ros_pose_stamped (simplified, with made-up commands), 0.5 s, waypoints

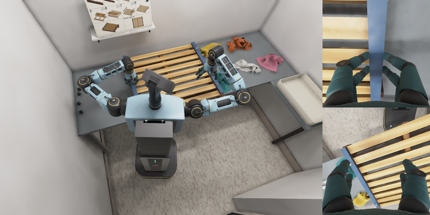R 362 -350 315, 0 0 -100, 0 100 0, 112, tips 19 -66 131, 19 66 131, -19 66 131, -19 -66 131. L 414 201 149, -1 -1 -100, -33 94 0, 23, tips 18 20 130, 19 -20 131, -19 -20 131, -19 19 131. Base. Camera -395 -27 1245, 47 -1 -88, 2 -100 2
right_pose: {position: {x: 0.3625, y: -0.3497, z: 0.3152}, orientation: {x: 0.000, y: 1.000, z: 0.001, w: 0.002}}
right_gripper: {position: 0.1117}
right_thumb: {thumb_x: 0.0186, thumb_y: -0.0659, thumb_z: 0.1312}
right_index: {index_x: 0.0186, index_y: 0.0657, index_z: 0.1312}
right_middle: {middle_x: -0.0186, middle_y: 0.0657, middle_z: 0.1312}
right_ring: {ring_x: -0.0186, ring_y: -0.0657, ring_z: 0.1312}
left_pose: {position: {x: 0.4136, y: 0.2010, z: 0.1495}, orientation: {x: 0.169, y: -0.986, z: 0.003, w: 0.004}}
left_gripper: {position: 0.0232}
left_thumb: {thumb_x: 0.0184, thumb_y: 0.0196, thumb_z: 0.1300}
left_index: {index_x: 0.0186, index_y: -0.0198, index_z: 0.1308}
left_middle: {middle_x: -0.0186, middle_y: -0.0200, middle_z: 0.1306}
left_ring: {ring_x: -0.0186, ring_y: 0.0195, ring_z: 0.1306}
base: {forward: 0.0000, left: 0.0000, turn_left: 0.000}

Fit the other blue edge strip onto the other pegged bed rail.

right_pose: {position: {x: 0.3625, y: -0.3498, z: 0.3151}, orientation: {x: 0.000, y: 1.000, z: 0.001, w: 0.001}}
left_pose: {position: {x: 0.4142, y: 0.2009, z: 0.1845}, orientation: {x: 0.169, y: -0.985, z: 0.006, w: 0.033}}
left_gripper: {position: 0.0087}
left_thumb: {thumb_x: 0.0184, thumb_y: -0.0042, thumb_z: 0.1191}
left_index: {index_x: 0.0186, index_y: 0.0162, index_z: 0.1098}
left_middle: {middle_x: -0.0186, middle_y: 0.0160, middle_z: 0.1106}
left_ring: {ring_x: -0.0186, ring_y: -0.0156, ring_z: 0.1106}
